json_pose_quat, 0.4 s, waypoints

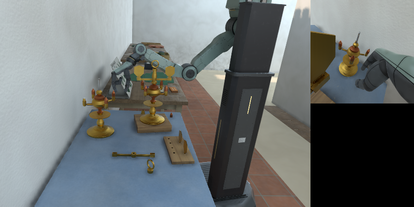R 21 723 217, -26 -1 -96, -12 99 3, 22, tips 20 28 149, 20 85 150, 8 53 87, -14 48 79. Base. Camera -1229 831 602, 91 -23 -35, -23 -97 5
{"arm": {"position": [0.021, 0.723, 0.217], "rotation": [0.133, 0.064, -0.989, -0.006], "gripper": 0.022, "thumb": [0.020, 0.028, 0.149], "index": [0.020, 0.085, 0.150], "middle": [0.008, 0.053, 0.087], "ring": [-0.014, 0.048, 0.079]}, "base": [0.000, 0.000, 0.000]}

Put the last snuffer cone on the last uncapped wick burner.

{"arm": {"position": [0.067, 0.597, 0.157], "rotation": [0.107, 0.077, -0.991, 0.001], "thumb": [0.019, 0.028, 0.149], "index": [0.019, 0.084, 0.150], "middle": [0.008, 0.053, 0.089], "ring": [-0.014, 0.049, 0.079]}}
